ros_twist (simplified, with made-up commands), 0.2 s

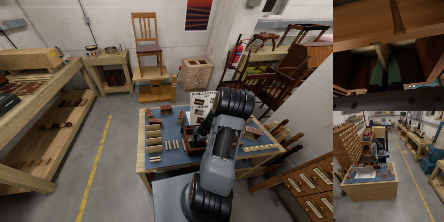R 391 -128 858, 1 28 -96, -100 5 0, 5. Base. Head -11 45. Camera 20 151 1562, 70 -14 -70, -19 -98 0

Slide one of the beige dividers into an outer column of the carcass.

twist: {linear: {x: 0.000, y: 0.000, z: -0.004}, angular: {x: 0.00, y: 0.00, z: 0.00}}
gripper: {position: 0.020}
cmd_vel: {linear: {x: 0.000, y: 0.000}, angular: {z: 0.00}}
head: {pan: 0.00, tilt: 0.00}
